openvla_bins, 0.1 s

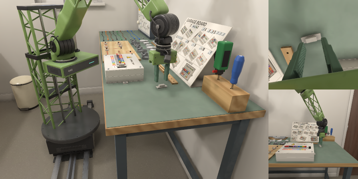R 122 -40 848, 0 89 45, -94 15 -30, 37. Base. Camera 377, 0 -90 -45

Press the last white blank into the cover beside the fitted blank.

128 129 128 128 128 128 90 128 128 128
